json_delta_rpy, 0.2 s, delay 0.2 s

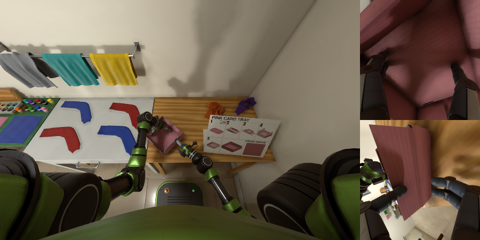R 397 18 77, 52 54 -66, -46 -48 -75, 44, tips 0 -33 129, 12 28 131, -12 28 131. L 527 151 17, 1 1 -100, 18 -98 -1, 126, tips 0 75 145, 12 -74 147, -12 -74 147. Base. Head 0 57. Camera 101 0 869, 54 0 -84, 0 -100 0

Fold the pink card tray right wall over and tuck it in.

{"right": {"position": {"x": 7.0, "y": 8.1, "z": -5.3}, "grip": 0.36, "index": {"index_x": 0.0, "index_y": 2.7, "index_z": 0.0}, "middle": {"middle_x": 0.0, "middle_y": 2.5, "middle_z": 0.0}}}
